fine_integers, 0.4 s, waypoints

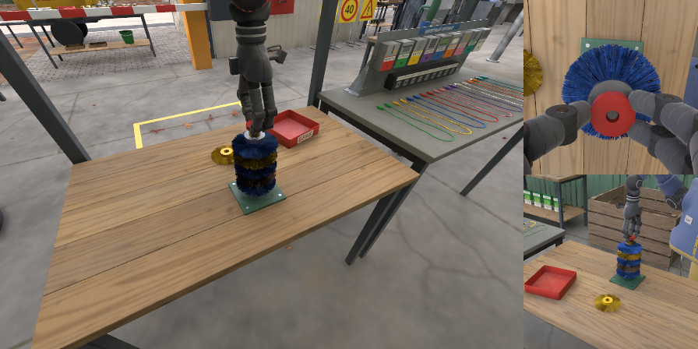R 632 -6 265, 0 -1 -100, -91 -42 1, 32, tips 0 -29 176, 15 26 177, -15 26 178. Camera 139 -7 535, 73 -3 -68, -4 -100 0
63168,-553,26497,26393,-16895,6,3220,0,-2879,17610,1517,2567,17729,-1517,2615,17769

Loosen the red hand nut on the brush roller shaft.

62887,-342,26691,30984,-4942,53,1757,0,-443,16693,1517,871,17142,-1517,755,17163
